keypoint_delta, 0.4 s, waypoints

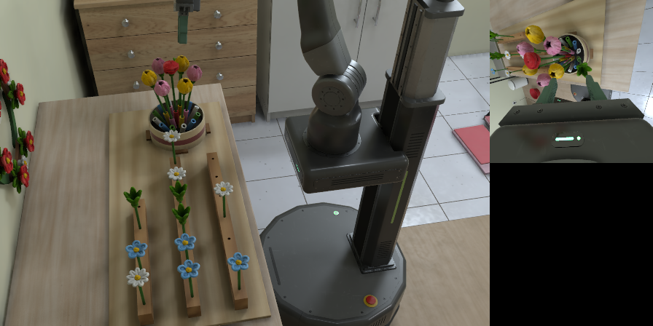R -175 782 1311, -6 87 -49, -18 47 86, 57. Base. Camera 1030, 0 69 72, 100 0 0

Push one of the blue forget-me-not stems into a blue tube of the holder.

R528454338476535544519506558 B500500500
